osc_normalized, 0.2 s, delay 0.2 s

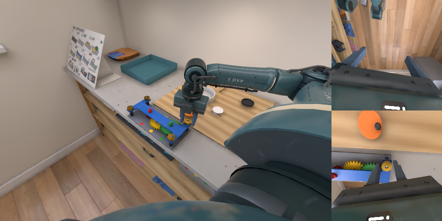R 352 -342 62, 0 0 -100, -88 -48 0, 36. L 289 269 150, 0 0 -100, 0 100 0, 110. Base. Head -36 42. Camera 97 -49 455, 60 -44 -67, -59 -81 0

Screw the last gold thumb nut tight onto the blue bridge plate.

[0.000, 0.000, 0.000, 0.000, 0.001, 0.634, 0.35, 0.000, 0.000, 0.000, 0.000, 0.000, 0.000, -1.00, 0.000, 0.000, 0.000, 0.000, 0.000]
